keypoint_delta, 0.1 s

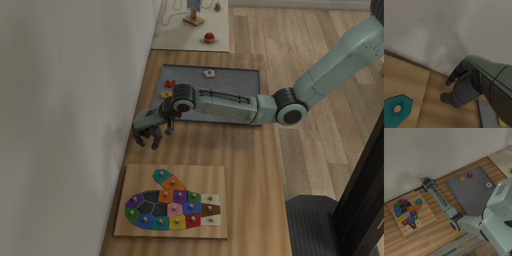R -145 977 922, -1 100 0, -95 -1 31, 11, tips 19 35 149, 21 78 150, 8 53 89, -13 49 79. Base. Camera 1046, 1 70 72, 100 -1 0

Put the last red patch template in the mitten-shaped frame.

R507500562496500504504500500t500500500i499500500m500500500r500500499 B500500500
